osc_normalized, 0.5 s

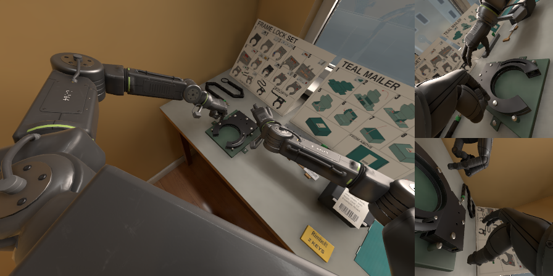R 593 -2 862, 61 -6 -79, 60 69 40, 71, tips 12 -2 105, 20 81 105, 5 83 105, -8 34 56, -18 33 50. L 533 151 848, 7 -11 -99, -54 83 -12, 0, tips 17 -37 67, 15 -40 104, 5 -37 63, -8 -34 56, -19 -32 50. Base. Camera 118 29 1368, 49 22 -84, 40 -91 0

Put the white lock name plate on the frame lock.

[-0.281, -0.671, -0.026, -0.015, 0.382, 0.170, -0.76, 0.000, -0.003, -0.006, 0.000, 0.000, 0.000, 0.000, 0.000, 0.000, 0.000, 0.000, 0.000, 0.000, 0.000, 0.000, 0.001, -0.003, 0.000, 0.000, 0.000, 0.000, 1.00, 0.000, 0.000, 0.000, 0.000, 0.000, 0.000, 0.000, 0.000, 0.000, 0.000, 0.000, 0.000, 0.000, 0.000, 0.000, 0.000, 0.000, 0.000]
